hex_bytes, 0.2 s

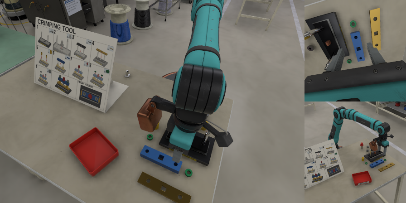R 92 438 237, 1 100 -1, -43 0 -90, 60. Base. Camera 564, 2 73 69, 100 -3 0

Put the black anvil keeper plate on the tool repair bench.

83061674E800800800741800800800
